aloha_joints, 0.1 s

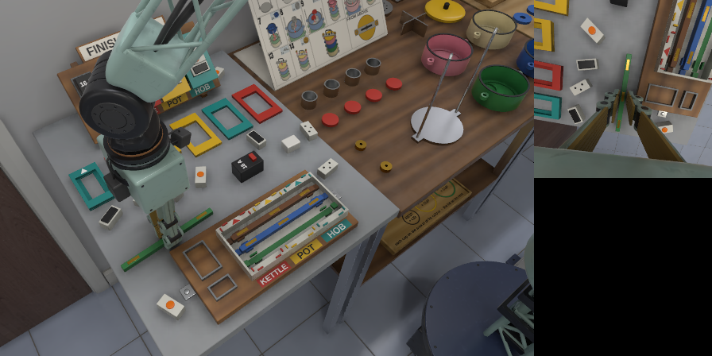R joints 39 55 87 0 38 -42, 716 -556 32, 0 0 -100, -5 100 0, 19. Torso joints 146. Base. Camera 829 -112 747, -38 -48 -79, -80 61 1
[0.681, 0.956, 1.518, 0.001, 0.668, -0.737, 0.11, 0.146, 0.000, 0.000, 0.000]

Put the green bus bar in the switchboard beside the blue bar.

[0.681, 0.957, 1.516, 0.001, 0.670, -0.737, 0.00, 0.146, 0.000, 0.000, 0.000]
